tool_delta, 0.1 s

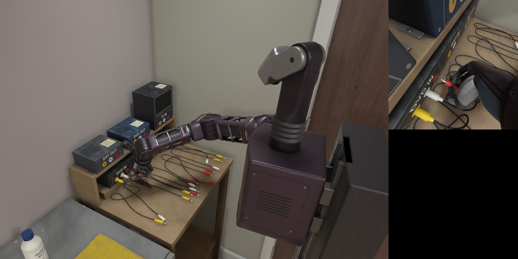R -225 772 902, -53 84 -13, 44 40 80, 1, tips 16 29 90, 17 47 91, 6 37 53, -8 36 47, -18 35 43. Base. Camera 1619, 1 51 86, 100 -3 0

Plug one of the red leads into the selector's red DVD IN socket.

R502501503498500503499t503512494i502488492r500500500l500500500 B500500500
